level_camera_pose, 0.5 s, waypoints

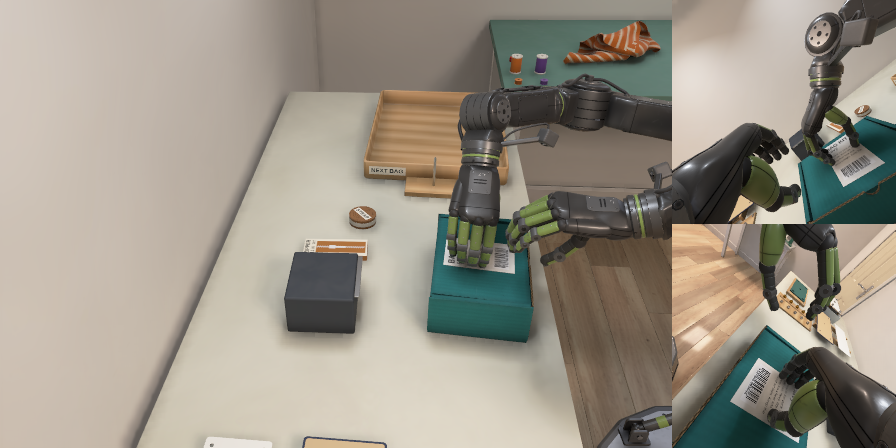R 212 660 837, -2 100 0, -20 0 -98, 45, tips 14 16 124, 21 76 126, 4 75 125, -13 75 122, -28 77 110. L 263 582 740, -54 83 13, 81 55 -19, 45, tips 15 -17 125, 21 -77 125, 4 -77 126, -12 -77 122, -28 -80 109. Base. Camera 748, -2 58 81, 100 4 0
R553665459498600500480500402045t500500500i500500500m500500500r500500500l500500500 L566646435446583513581555481045t500500500i500500500m500500500r500500500l500500500 B500500500

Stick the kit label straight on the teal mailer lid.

R563666457499600500481500402026t502515498i500492499m500497499l501499500 L561637410464593507591536482046t500501500i500501500r500500499 B500499500
